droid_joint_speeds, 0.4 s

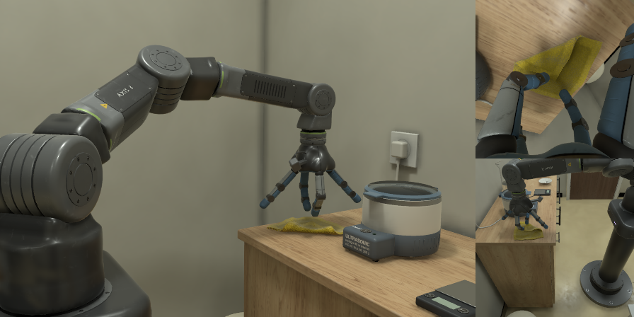R joints -44 63 -60 61 -128 -80 101, 623 174 849, 1 0 -100, 30 95 0, 30, tips 0 -23 147, 115 0 129, 0 23 147, -115 0 129. Camera -87 -696 1148, 50 85 -16, 86 -51 0

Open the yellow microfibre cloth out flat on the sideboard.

[0.00, 0.05, 0.03, 0.04, 0.03, 0.08, -0.02, 0.80, 0.000, 0.000, 0.000, 0.000, 0.000, 0.000, 0.000, 0.000, 0.000, 0.000, 0.000, 0.000]
